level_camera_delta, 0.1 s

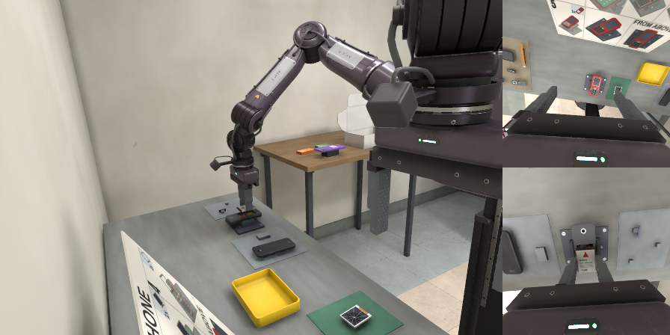R -44 399 919, 0 100 0, -44 -1 90, 33. L 164 172 272, 0 100 0, -52 0 85, 110. Base. Camera 466, -2 29 96, 100 7 0

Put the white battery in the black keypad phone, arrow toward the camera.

R501504500499500499498 L500500500 B500500500
